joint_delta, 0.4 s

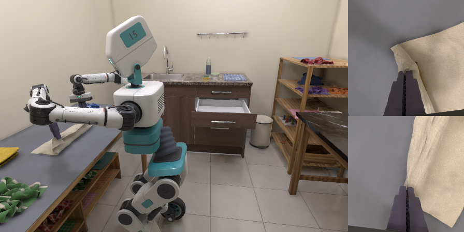R joints 104 32 -93 87 -72 96 -43, 476 -143 864, -9 5 -99, 98 15 -9, 2. L joints 104 30 -94 84 108 -96 132, 484 137 865, -10 -4 -99, 97 -23 -9, 2. Torso joints 201. Base. Camera -286 1062 1351, 13 -93 -35, -99 -13 -2

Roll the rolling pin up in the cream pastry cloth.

R499477491472489515497498 L510474475471499497498498 T499 B500500500
